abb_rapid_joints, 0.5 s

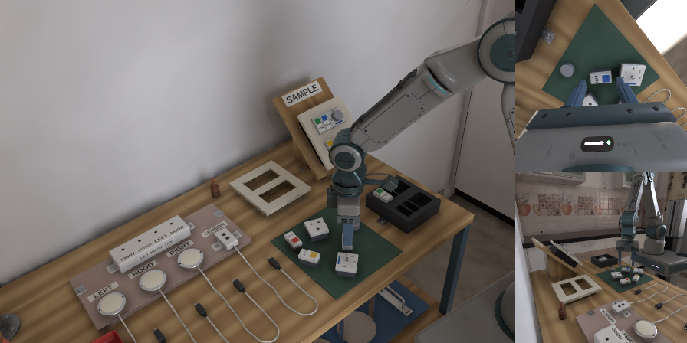R joints 2 22 30 122 -16 41 -13, 435 167 66, -1 0 -100, -79 62 0, 57. Torso joints 461. Base. Camera -208 698 886, 71 -35 -61, -51 -86 -9
MoveAbsJ [1.8,21.8,30.2,121.6,-16.4,40.7,-12.7], vmax, fine, tool0;
g_MoveTo 56.7;
Set_torso [461.5];
Set_base [0.0,0.0,0.0];

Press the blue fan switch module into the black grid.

MoveAbsJ [0.1,24.9,28.3,122.6,-19.1,37.0,-11.0], vmax, fine, tool0;
g_MoveTo 53.7;
